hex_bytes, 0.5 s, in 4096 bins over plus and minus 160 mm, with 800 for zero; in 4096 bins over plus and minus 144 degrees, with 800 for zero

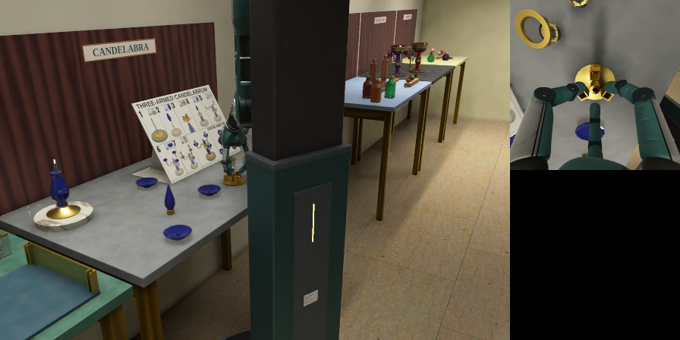R -85 538 1467, 0 100 0, 52 0 -86, 37, tips 0 -26 153, 23 13 153, -24 14 153. Base. Camera 587, -1 35 94, 100 2 0

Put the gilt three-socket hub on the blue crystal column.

7FE7FD8FB800800800E218008698007A17C980285D7C5803800800800
